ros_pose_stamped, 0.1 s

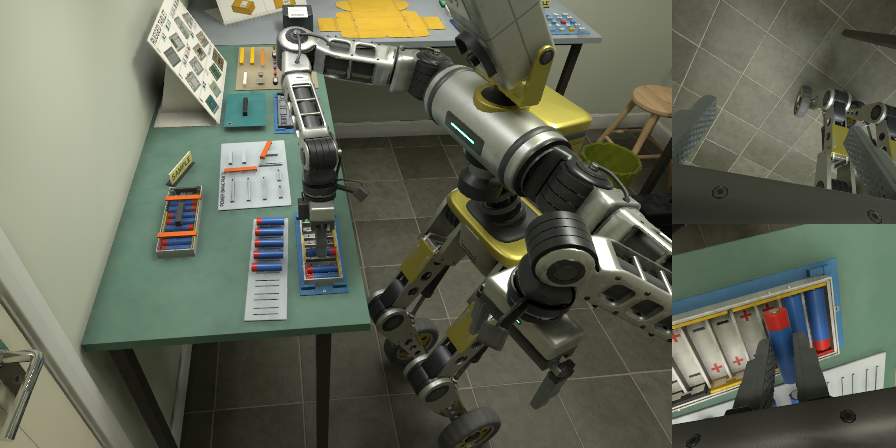R 380 -46 877, 8 24 -97, 28 92 26, 17. L 300 400 1060, 0 0 -100, 6 -100 0, 110. Base. Camera 658 625 1623, -31 -66 -68, -92 40 2
right_pose: {position: {x: 0.3796, y: -0.0456, z: 0.8765}, orientation: {x: 0.147, y: 0.981, z: 0.127, w: 0.021}}
right_gripper: {position: 0.0168}
left_pose: {position: {x: 0.3003, y: 0.3999, z: 1.0597}, orientation: {x: -1.000, y: -0.031, z: 0.001, w: 0.002}}
left_gripper: {position: 0.1100}
base: {forward: 0.0000, left: 0.0000, turn_left: 0.000}

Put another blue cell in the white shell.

right_pose: {position: {x: 0.3797, y: -0.0464, z: 0.8760}, orientation: {x: 0.150, y: 0.980, z: 0.126, w: 0.020}}
right_gripper: {position: 0.0000}
left_pose: {position: {x: 0.3004, y: 0.4000, z: 1.0595}, orientation: {x: -1.000, y: -0.031, z: 0.001, w: 0.002}}
